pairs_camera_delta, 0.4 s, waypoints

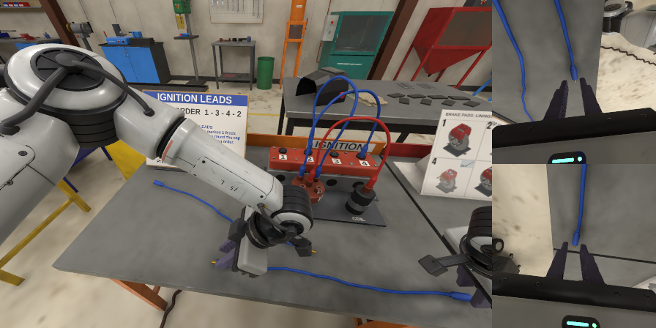R 491 279 377, 50 70 52, 13 -65 75, 26. L -57 230 433, -50 61 62, -13 65 -75, 26. Base. Camera 506, 0 -76 -65

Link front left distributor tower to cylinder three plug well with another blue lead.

R: position x=+5 y=+24 z=+23 rotation rx=+0.0 ry=-0.4 rz=-0.3 | L: position x=+2 y=+27 z=+21
